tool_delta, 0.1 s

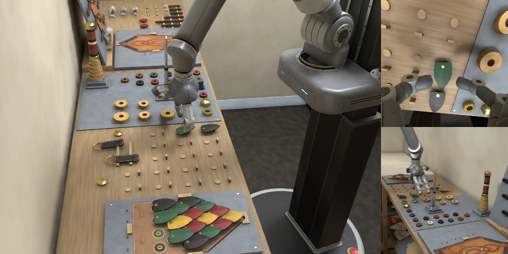R -13 809 1151, -1 100 7, -30 -7 95, 40, tips 0 -33 158, 30 125 157, 0 31 160, -30 124 157. Base. Camera 861, 1 59 81, 100 -2 0

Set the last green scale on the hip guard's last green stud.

R501500505500498500501t500500500i500500501m500500500r500500500 B500500500
